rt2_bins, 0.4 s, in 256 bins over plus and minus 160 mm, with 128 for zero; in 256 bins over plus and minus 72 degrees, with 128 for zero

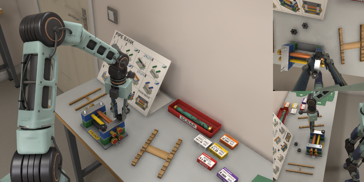R 485 147 126, 0 0 -100, 30 -95 0, 29. Base. Camera -140 -493 974, 59 51 -63, 66 -75 0

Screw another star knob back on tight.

0 127 128 128 128 128 135 174 128 128 128
